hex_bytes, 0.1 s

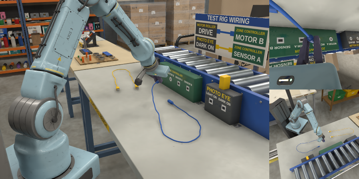R 90 358 1068, 33 83 45, -81 0 59, 12. Base. Camera 448, -1 35 94, 100 4 0

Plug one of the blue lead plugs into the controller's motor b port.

79582C81E8A280B8C1FFB800800800
